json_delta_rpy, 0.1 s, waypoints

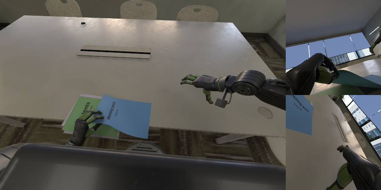R 413 -241 867, 13 -7 -99, 66 75 3, 96, tips 15 -36 106, 21 129 107, 4 131 108, -13 131 104, -30 124 84. L 248 216 843, 76 -51 -41, -49 -4 -87, 7, tips 19 -37 125, 22 -51 121, 4 -68 125, -12 -68 122, -28 -71 109. Base. Head 5 58. Camera 88 5 1325, 54 4 -84, 8 -100 0

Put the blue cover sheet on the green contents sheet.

{"right": {"position": {"x": -0.3, "y": 1.0, "z": -0.1}, "rotation": {"roll": -0.1, "pitch": 0.0, "yaw": 0.0}, "thumb": {"thumb_x": 0.2, "thumb_y": 0.2, "thumb_z": -0.3}, "index": {"index_x": 0.3, "index_y": -0.4, "index_z": 0.1}, "middle": {"middle_x": -0.4, "middle_y": -0.6, "middle_z": 0.1}, "little": {"little_x": -0.1, "little_y": 0.9, "little_z": -1.3}}, "left": {"position": {"x": -0.1, "y": 9.3, "z": -0.3}, "rotation": {"roll": 0.0, "pitch": 0.0, "yaw": 0.1}, "grip": 0.00, "thumb": {"thumb_x": 0.3, "thumb_y": -3.3, "thumb_z": -0.9}, "index": {"index_x": -0.8, "index_y": 3.4, "index_z": -1.5}, "middle": {"middle_x": 0.0, "middle_y": -0.5, "middle_z": -0.3}, "little": {"little_x": 0.1, "little_y": 0.1, "little_z": 0.0}}, "base": {"forward": 0.3, "left": -0.6, "turn_left": 0.0}, "head": {"pan": -0.1, "tilt": -0.1}}
